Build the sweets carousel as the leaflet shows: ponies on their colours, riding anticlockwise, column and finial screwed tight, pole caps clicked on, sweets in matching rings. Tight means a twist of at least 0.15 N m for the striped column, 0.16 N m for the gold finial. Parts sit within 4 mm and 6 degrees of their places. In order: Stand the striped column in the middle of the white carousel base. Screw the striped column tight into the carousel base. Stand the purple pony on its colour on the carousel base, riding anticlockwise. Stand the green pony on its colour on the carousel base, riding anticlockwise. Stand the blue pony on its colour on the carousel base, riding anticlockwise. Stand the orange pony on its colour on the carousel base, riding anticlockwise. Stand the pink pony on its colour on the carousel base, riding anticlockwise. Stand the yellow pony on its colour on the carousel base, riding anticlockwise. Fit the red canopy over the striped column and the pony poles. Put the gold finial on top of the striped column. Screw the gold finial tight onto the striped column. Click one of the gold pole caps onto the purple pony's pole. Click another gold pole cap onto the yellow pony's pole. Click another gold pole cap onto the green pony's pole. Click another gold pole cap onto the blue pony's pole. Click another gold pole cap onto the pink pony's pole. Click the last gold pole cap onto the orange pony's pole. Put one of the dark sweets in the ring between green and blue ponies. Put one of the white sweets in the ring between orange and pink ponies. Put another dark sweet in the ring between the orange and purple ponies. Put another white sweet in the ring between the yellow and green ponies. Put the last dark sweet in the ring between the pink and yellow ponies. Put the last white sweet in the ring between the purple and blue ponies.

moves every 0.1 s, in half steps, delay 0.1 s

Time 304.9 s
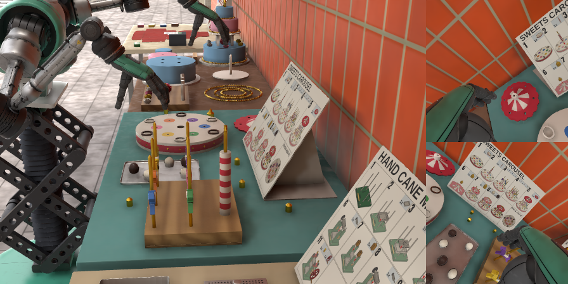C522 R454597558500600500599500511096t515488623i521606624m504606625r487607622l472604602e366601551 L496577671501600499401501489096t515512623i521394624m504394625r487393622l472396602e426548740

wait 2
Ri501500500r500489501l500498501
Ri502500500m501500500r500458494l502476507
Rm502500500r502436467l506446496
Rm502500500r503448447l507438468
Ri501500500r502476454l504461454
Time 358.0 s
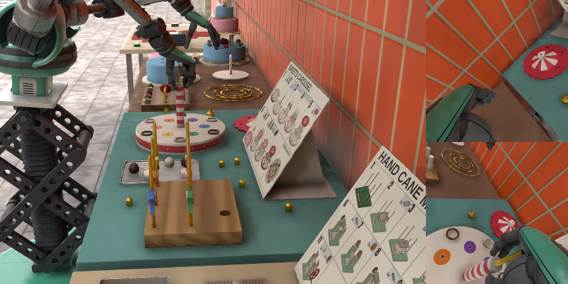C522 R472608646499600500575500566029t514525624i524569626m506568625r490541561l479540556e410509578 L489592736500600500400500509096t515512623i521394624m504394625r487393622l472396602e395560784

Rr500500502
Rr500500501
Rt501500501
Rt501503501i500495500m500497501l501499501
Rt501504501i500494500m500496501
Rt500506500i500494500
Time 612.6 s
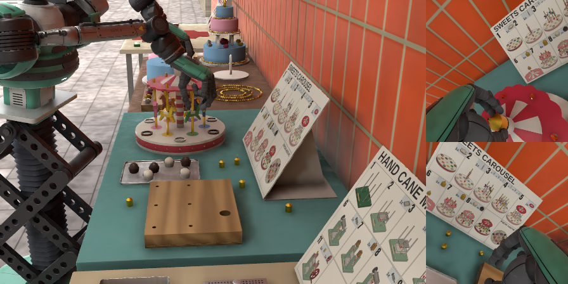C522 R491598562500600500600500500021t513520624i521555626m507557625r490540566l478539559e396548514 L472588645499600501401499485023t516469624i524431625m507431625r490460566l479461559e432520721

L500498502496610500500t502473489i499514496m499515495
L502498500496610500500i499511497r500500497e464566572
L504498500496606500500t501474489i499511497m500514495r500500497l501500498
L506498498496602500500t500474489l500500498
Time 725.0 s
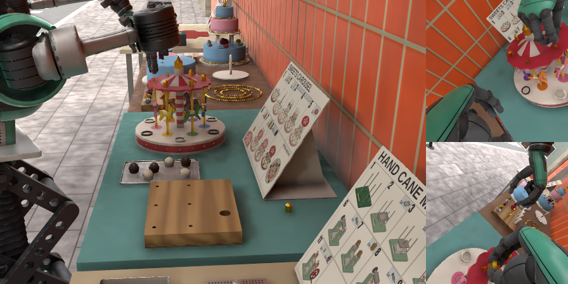C522 R452594645501600501475499597006t515535624i523556625m506556625r490543556l478541551e469545538 L436588700500600500402500520033t516477624i524429626m506429625r490460565l478461559e336550674

R499512499
R500512500
R500512500t503523491m500488494
R500512500
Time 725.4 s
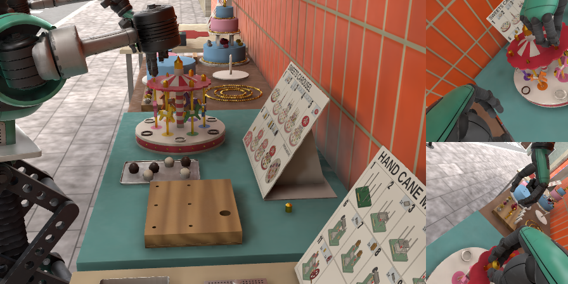C522 R452597645502600502475499597006t515535624i523556625m506556625r490543556l478541551e469546537 L436588700500600500402500520033t516477624i524429626m506429625r490460565l478461559e336549674

R499512499
R500512500
R500512500
R500512500
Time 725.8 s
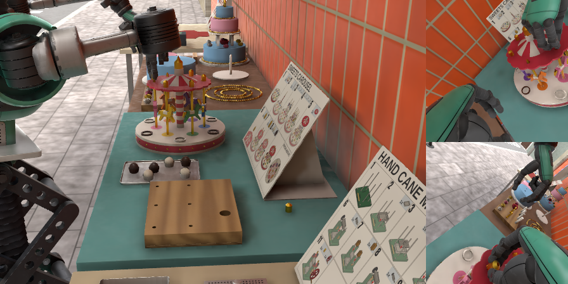C522 R452599645502600502475499597006t514535624i523555625m507557625r490543556l478541551e469547537 L436588700500600500402500520033t516477624i524429626m506429625r490460565l478461559e336549674

R499512499
R500512497
R500516497
R501518499
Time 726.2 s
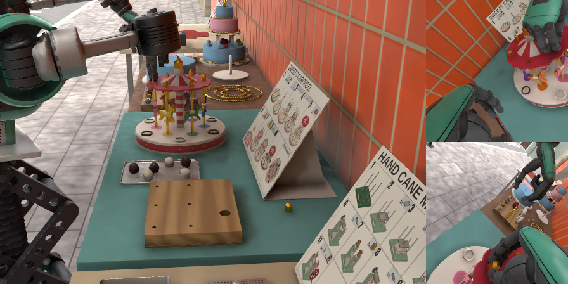C522 R452601645502600502474498597006t514535624i523555625m507557625r490543556l478541551e470548537 L435588700500600500402500520033t516477624i524429626m506429625r490460565l478461559e336549674

R501522499
R501522499
R503500500
R503500500t506524490i498488495
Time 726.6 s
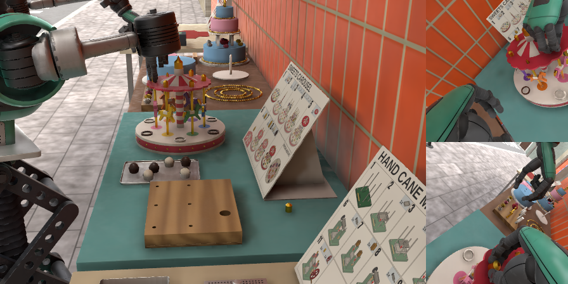C522 R452601645502600503475497597006t513535624i523554625m507557625r490543556l478541551e470548537 L435587699500600500402500520033t516477624i524429626m506429625r490460565l478461559e336549674

R503502500500500500500
hold
R500502497
hold
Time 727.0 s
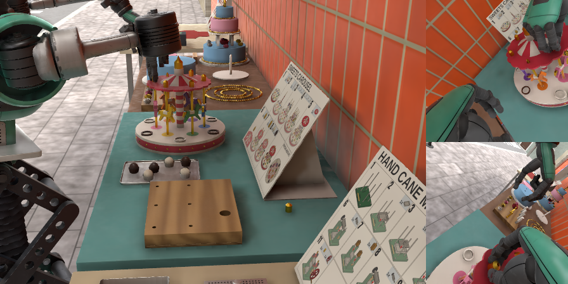C522 R452601645502600503474498597006t513535624i523555625m507557625r490543556l478541551e470548537 L436588700500600500402500520033t516477624i524429626m506429625r490460565l478461559e336550674

hold
Rt504516495i499492497m499491496
Rt501504499i500498499m500498499
Rt500499500i500501500m500501500
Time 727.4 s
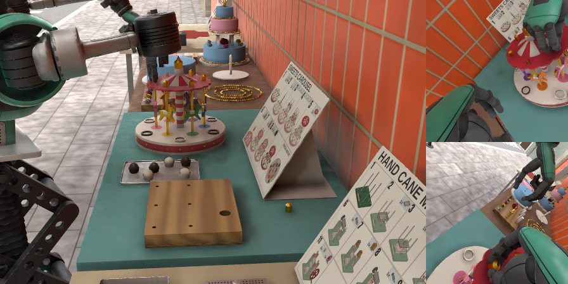C522 R452601645502600503474498597006t514535624i523555625m507557625r490543556l478541551e470548537 L436588700500600500402500520033t516477624i524429626m506429625r490460565l478461559e336549674

Rt500499500i499502500m500502500
Rt500499500i499502500m500502500
Rt500498500i499502500m500503500
Rt501494500i500509500m500508500r500499502l500499502
